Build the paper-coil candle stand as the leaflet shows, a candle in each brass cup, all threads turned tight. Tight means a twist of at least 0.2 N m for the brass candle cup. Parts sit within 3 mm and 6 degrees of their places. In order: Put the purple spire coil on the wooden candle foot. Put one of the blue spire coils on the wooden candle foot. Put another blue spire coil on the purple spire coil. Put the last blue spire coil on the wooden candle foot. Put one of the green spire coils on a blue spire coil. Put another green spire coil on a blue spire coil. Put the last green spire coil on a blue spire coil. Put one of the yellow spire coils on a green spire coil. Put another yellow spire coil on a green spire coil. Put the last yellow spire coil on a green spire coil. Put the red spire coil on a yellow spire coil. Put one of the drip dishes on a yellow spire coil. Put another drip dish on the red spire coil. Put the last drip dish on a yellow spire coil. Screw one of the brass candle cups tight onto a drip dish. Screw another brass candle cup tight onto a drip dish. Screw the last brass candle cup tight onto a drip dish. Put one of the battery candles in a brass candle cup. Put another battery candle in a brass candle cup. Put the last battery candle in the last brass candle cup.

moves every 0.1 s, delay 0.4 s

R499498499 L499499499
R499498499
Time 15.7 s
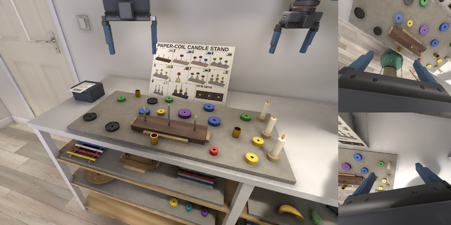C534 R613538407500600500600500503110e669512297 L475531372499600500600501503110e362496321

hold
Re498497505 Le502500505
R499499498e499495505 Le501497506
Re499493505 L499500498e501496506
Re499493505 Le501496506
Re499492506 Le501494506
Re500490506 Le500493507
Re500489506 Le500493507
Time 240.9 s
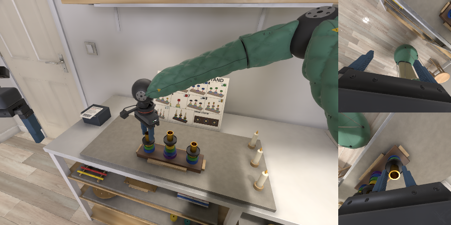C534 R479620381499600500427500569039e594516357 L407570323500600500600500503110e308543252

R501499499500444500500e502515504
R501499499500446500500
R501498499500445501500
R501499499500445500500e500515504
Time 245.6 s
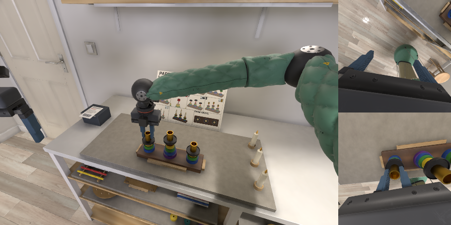C534 R479620381500600500595500469026e601536361 L407570323500600500600500503110e308543252

R501500499500555500500
R501500499500555500500e494493500
R501500499500554500500
R501500499500555500500
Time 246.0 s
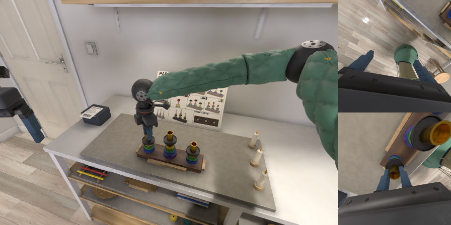C534 R479620381500600500541500409026e600534361 L407570323500600500600500503110e308543252

R501500499500554500500e492494501
R501500499500555500500
R501500499500555500500e492492500
R501500499500554500500
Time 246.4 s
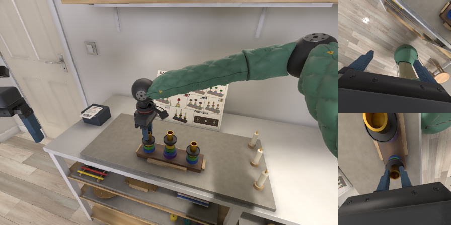C534 R479619381500600500460500408026e599529360 L407570323500600500600500503110e308543252

R501500499500556500500e491491500
R501500499500555500500
R501500499500554500500e491491500
R501500499500555500500
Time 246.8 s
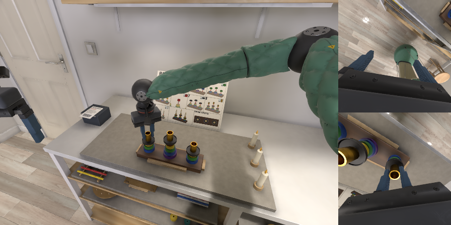C534 R479620381500600500406500467026e597525359 L407570323500600500600500503110e308543252

R501500499500555500500e489489499
R501500499500555501500
R501500499500551500500
R501500499500532500500
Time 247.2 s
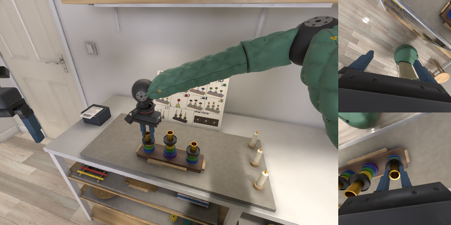C534 R479620381500600500413500549026e595519358 L407570323500600500600500503110e308543252

hold
hold
hold
R501499499500500500513
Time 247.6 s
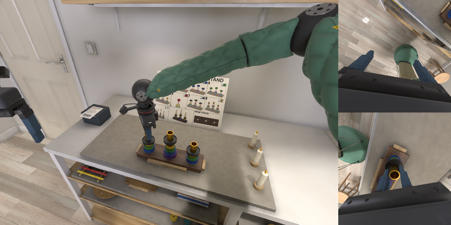C534 R479620381500600500475500597026e592513357 L407570323500600500600500503110e308543252

hold
hold
hold
R501498499500487500500e497506503
R501498499500465500500
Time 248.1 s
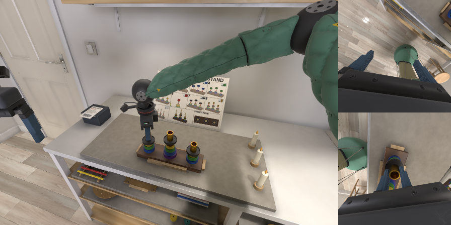C534 R479620381500600500486500599026e592512357 L407570323500600500600500503110e308543252

R501499499500450500500
R501499499500446501500e503519506
R501499499500445501500
R501499499501445500500
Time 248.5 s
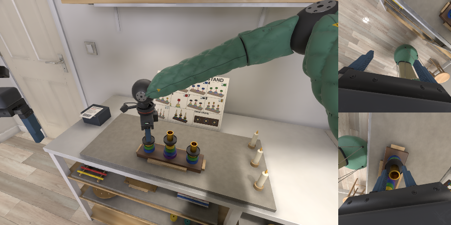C534 R479620381500600500478500598039e592512357 L407570323500600500600500503110e308543252

R501499499501444500500
R501498499500446500500e501515504
R501499499500446500500
R501499499500445500500
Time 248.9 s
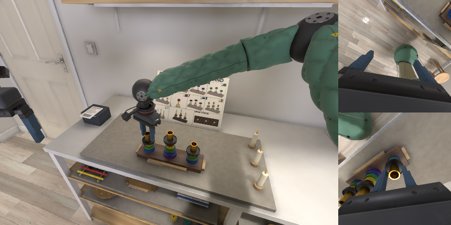C534 R479620381499600500415500553039e595519358 L407570323500600500600500503110e308543252

R501499499500446501500e500515504
R501499499500446501500
R501499499501446500500
R501498499501445500500e499512503
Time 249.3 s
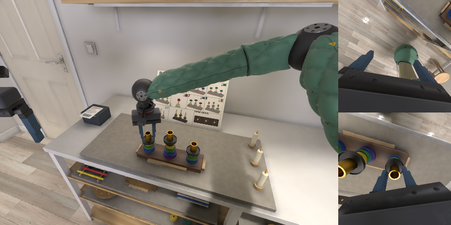C534 R479620381500600500404500472039e597524359 L407570323500600500600500503110e308543252

R501499499500444500500
R501499499500446500500
R501499499500445500500e498511503
R501498499500445500500
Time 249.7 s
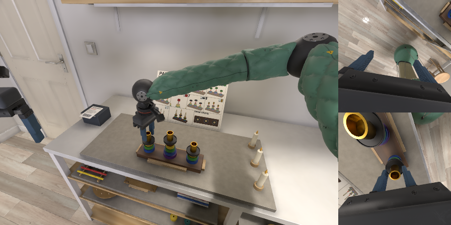C534 R479620381500600500455500411039e599530360 L407570323500600500600500503110e308543252

R501499499500445500500
R501499499500445500500e497512503
R501498499500444501500
R501498499500444501500e498509502
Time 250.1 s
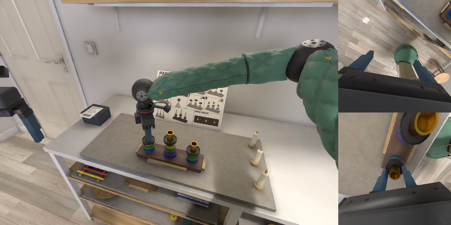C534 R479620381500600500537500407039e600533360 L407570323500600500600500503110e308543252

R501499499500445500500
R501499499501445500500
R501499499501444500500e498508502
R501499499500444500500
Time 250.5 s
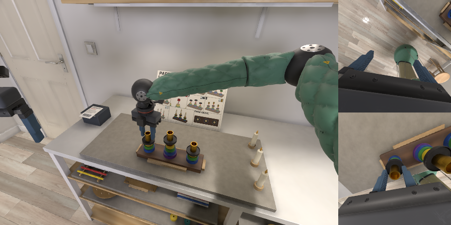C534 R479620381500600500589500455039e601537361 L407570323500600500600500503110e308543252

R500498499500445500500
R501499499500446500500e498508502
R501499499500457500500
R501499499500480500500
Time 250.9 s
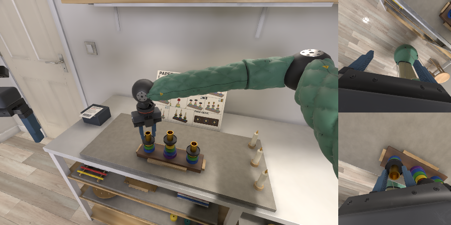C534 R479620381500600500589500546039e602539361 L407570323500600500600500503110e308543252

R501499499500495500500
R501498499
R501498499501500500461
hold
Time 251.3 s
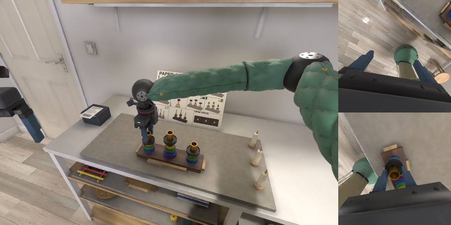C534 R479620381500600500532500595039e602542361 L407570323500600500600500503110e308543252

hold
hold
hold
hold
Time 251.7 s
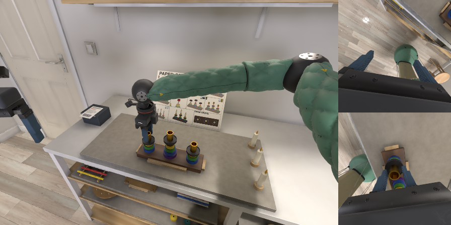C534 R479620381500600500528500596039e602542361 L407570323500600500600500503110e308543252

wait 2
R501499499500524500500
R501499499500547500500e496498501
R501499499500555500500
R501499499500555500500
R501499499500555500500e496497501
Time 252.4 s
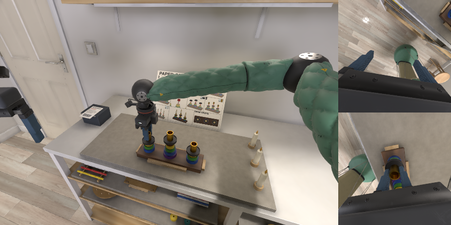C534 R479620381500600500528500596026e602542362 L407570323500600500600500503110e308543252

R501499499500555500500
R501499499500555500500e495496501
R501499499500555500500
R501499499500554500500e495496501
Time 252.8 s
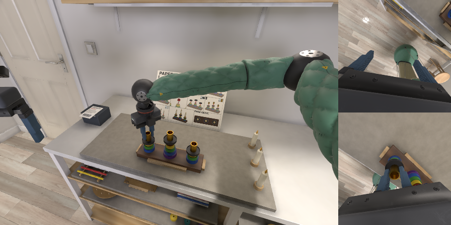C534 R479620381500600500586500550026e602540361 L407570323500600500600500503110e308543252

R501499499500555500500
R501499499500555500500
R501499499500555500500e493496501
R501499499500555500500
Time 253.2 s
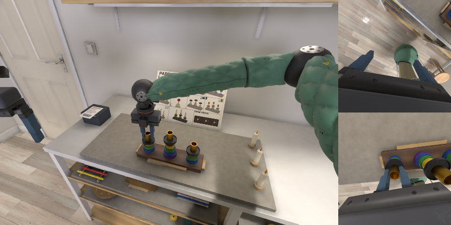C534 R479620381500600500595500470026e601537361 L407570323500600500600500503110e308543252

R501499499500554500500e493495501
R501499499500555500500
R501499499500555500500e494492500
R501499499500555500500
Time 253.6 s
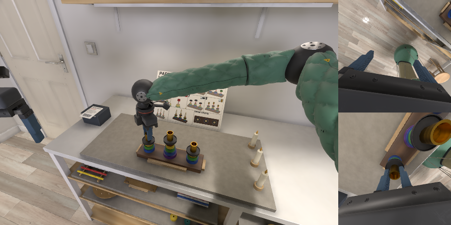C534 R479620381500600500541500409026e600534361 L407570323500600500600500503110e308543252

R501499499500555500500
R501499499500556500500e494493500
R501499499500554500500
R501499499500555500500
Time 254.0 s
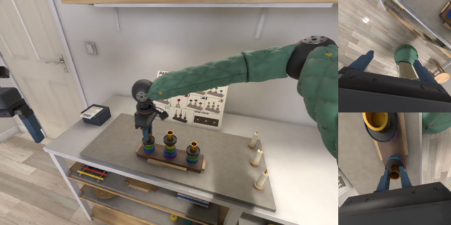C534 R479620381500600500460500408026e599530360 L407570323500600500600500503110e308543252

R501499499500556500500e492491500
R501499499500556500500
R501499499500554500500
R501499499500556500500e491490499
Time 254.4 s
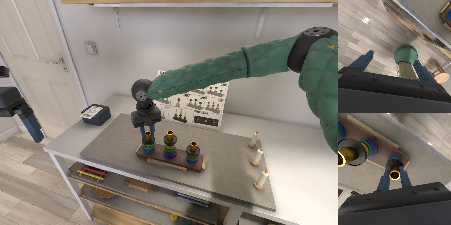C534 R479620381500600500406500467026e597525359 L407570323500600500600500503110e308543252

R501499499500555500500
R501499499500555500500
R501499499500552500500e489489499
R501499499500532500500
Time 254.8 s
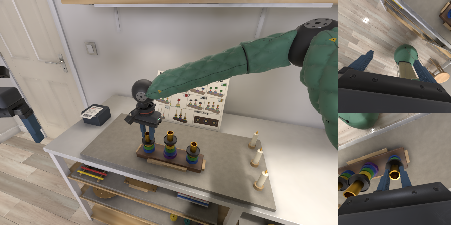C534 R479620381500600500413500549026e596520359 L407570323500600500600500503110e308543252

hold
hold
hold
R501499499500500500513
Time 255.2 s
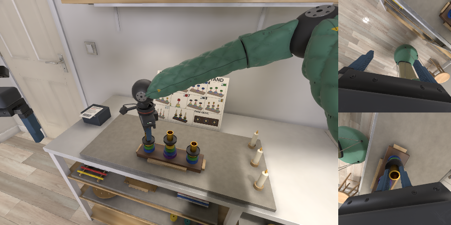C534 R479620381500600500476500597026e592513357 L407570323500600500600500503110e308543252

hold
hold
hold
R501498499500488500500
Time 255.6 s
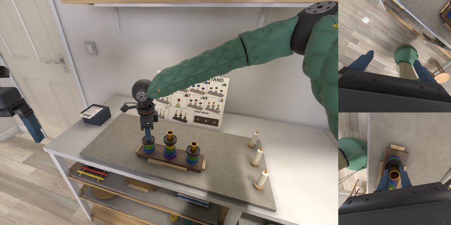C534 R479620381500600500485500599026e592512357 L407570323500600500600500503110e308543252

R501498499500467500500
R501498499500452500500
R501499499500448501500e504517505
R501499500501449501500
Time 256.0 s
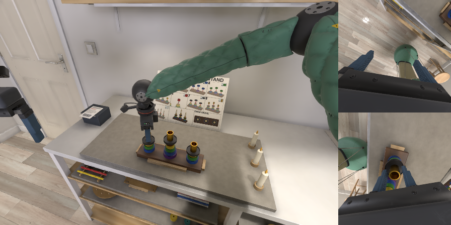C534 R479620381500600500483500599039e592513357 L407570323500600500600500503110e308543252

R501499499501447500500
R501499498500448500500
R501499499500447500500e500517505
R501499499500447500500
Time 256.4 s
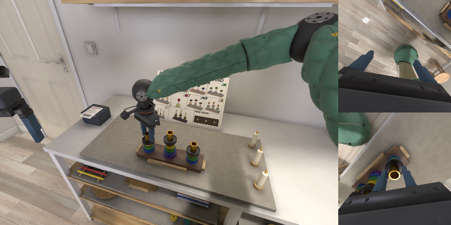C534 R479620381499600500424500565039e595518358 L407570323500600500600500503110e308543252

R501498499501448500500
R501498499500449501500e500513503
R501499499500449500500
R501499499501449500500
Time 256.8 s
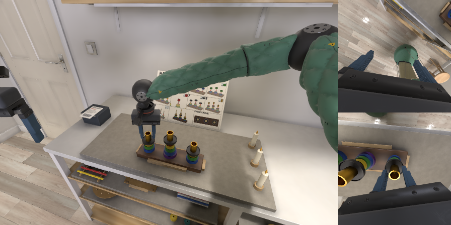C534 R479620381500600500401500490039e597524359 L407570323500600500600500503110e308543252

R501499499500448500500e499514504
R501499499500447500500
R501499499500447500500e498511503
R501498499500448501500
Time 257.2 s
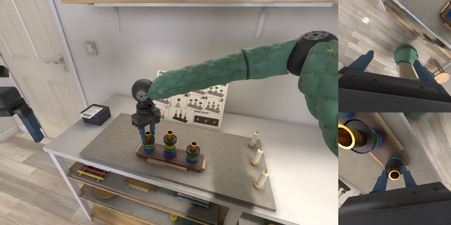C534 R479620381500600500436500423039e598528360 L407570323500600500600500503110e308543252

R501498499500448501500
R501499499500448500500e497510503
R501499499500448500500
R501498499501448500500
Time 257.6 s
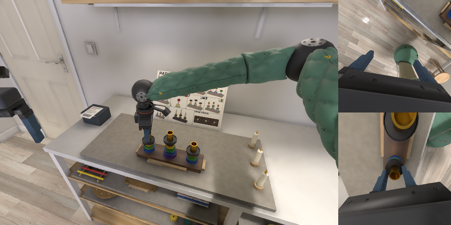C534 R479620381500600500511500401039e599532360 L407570323500600500600500503110e308543252

R501499499501449500500e498508502
R501499499500449500500
R501499499500448500500
R501499499500460500500
